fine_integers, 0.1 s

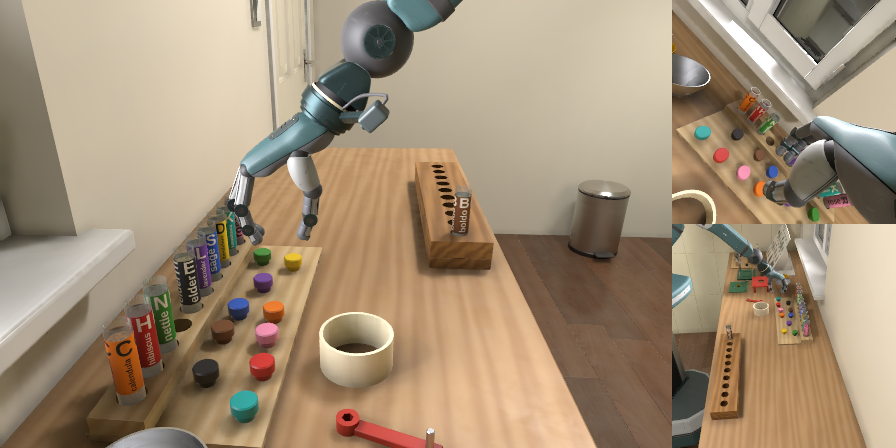R 586 315 159, 0 -1 -100, 87 50 -1, 39, tips 15 20 124, 24 74 125, 6 74 125. Base. Camera 257 750 394, 46 -80 -39, -87 -50 -1
58605,31494,15927,15724,27192,-159,3880,1524,1978,12406,2419,7362,12518,641,7354,12470,0,0,0

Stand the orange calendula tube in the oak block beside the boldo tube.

60442,36905,15712,14994,27569,-30,3932,1499,1898,12408,2417,7414,12521,637,7410,12468,-4,0,-2
